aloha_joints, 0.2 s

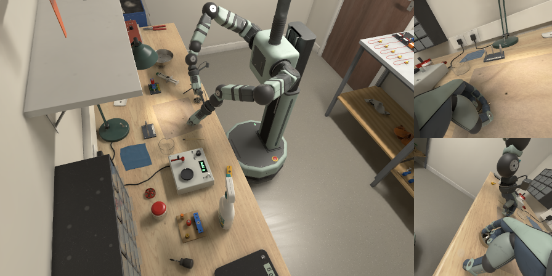R joints 124 19 39 99 3 -29 -65, 469 -11 22, -20 6 -98, 27 96 1, 41, tips 13 3 104, 13 76 105, 5 36 62, -8 34 55. L joints 115 38 53 108 45 29 17, 585 168 7, 26 -41 -87, -84 -55 0, 0, tips 15 -32 91, 16 -44 92, 5 -37 57, -9 -35 51. Torso joints 669. Base. Camera 832 1123 1115, -21 -58 -79, -95 32 2
[2.011, 0.655, 0.921, 1.880, 0.791, 0.510, 0.294, 0.00, 0.015, -0.032, 0.091, 0.016, -0.044, 0.092, 0.005, -0.037, 0.057, -0.009, -0.035, 0.051, 2.160, 0.340, 0.673, 1.721, 0.059, -0.506, -1.126, 0.51, 0.013, 0.003, 0.104, 0.013, 0.076, 0.105, 0.005, 0.036, 0.062, -0.008, 0.034, 0.055, 0.669, 0.000, 0.000, 0.000]

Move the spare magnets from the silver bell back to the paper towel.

[2.010, 0.653, 0.921, 1.873, 0.789, 0.506, 0.290, 0.00, 0.015, -0.034, 0.090, 0.016, -0.042, 0.091, 0.005, -0.037, 0.057, -0.009, -0.035, 0.051, 2.139, 0.326, 0.664, 1.710, 0.064, -0.501, -1.130, 0.50, 0.013, 0.002, 0.105, 0.013, 0.075, 0.105, 0.005, 0.036, 0.062, -0.008, 0.034, 0.054, 0.668, 0.000, 0.000, 0.000]
